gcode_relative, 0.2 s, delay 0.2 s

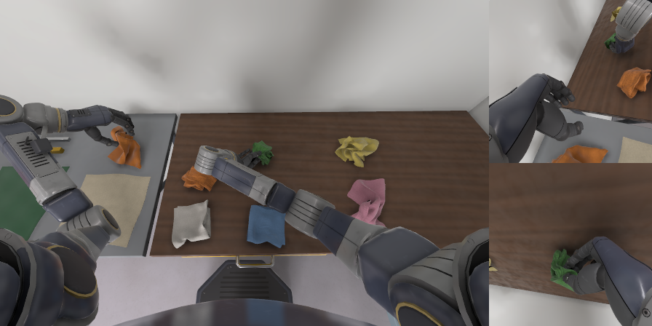R 528 -52 860, 65 -75 -12, -8 9 -99, 1, tips 15 41 123, 22 57 126, 4 57 125, -13 50 122, -28 52 109. L 495 372 1002, 15 -19 -97, -61 75 -25, 40, tips 15 -19 125, 21 -74 126, 4 -75 125, -12 -75 122, -28 -77 109. Base. Head 0 57. Camera 104 2 1471, 54 0 -84, 0 -100 0

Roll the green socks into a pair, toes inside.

T1 G91 G1 X-2.5 Y3.3 Z-2.2 A0.1 B0.0 C0.2 S0.0
T2 G91 G1 X0.0 Y0.0 Z0.0 A0.0 B0.0 C0.0 S39.3
